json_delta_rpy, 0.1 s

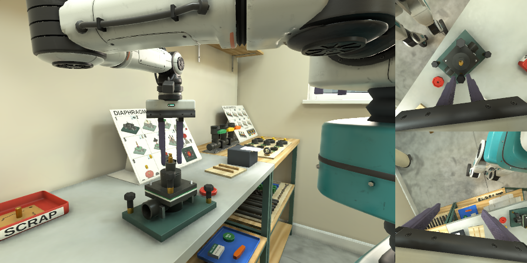R 322 -280 1149, 0 0 -100, 0 100 0, 128. L 473 224 954, 0 0 -100, 30 95 0, 32. Base. Camera -71 461 1113, 85 -51 -13, -51 -86 0

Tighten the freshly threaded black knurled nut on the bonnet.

{"left": {"position": {"x": -0.1, "y": 0.2, "z": 0.5}, "rotation": {"roll": 0.1, "pitch": -0.1, "yaw": 12.5}}}
